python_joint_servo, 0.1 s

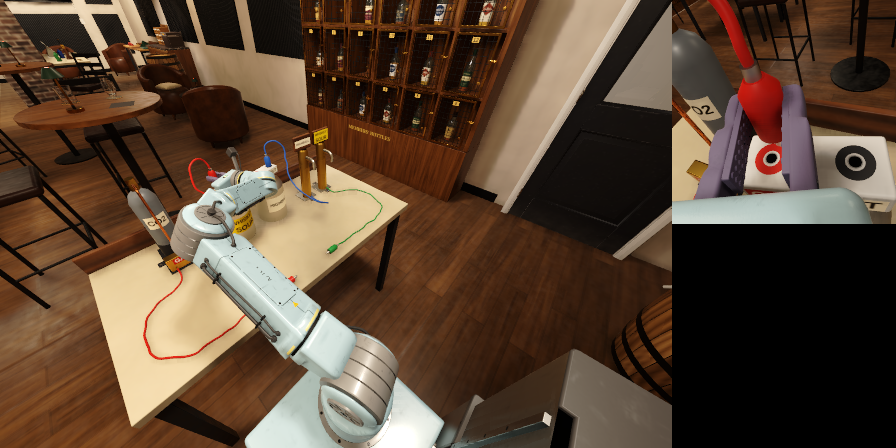R joints -15 66 -66 83 124 98 41, 805 -102 1051, 91 41 -1, 41 -91 0, 21. Torso joints 474. Base. Camera -2 125 1468, 52 -54 -67, -72 -70 0
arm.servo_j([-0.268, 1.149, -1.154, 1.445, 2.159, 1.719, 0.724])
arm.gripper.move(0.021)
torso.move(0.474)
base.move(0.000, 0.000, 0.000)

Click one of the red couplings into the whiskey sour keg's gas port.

arm.servo_j([-0.268, 1.150, -1.154, 1.445, 2.158, 1.718, 0.725])
arm.gripper.move(0.000)
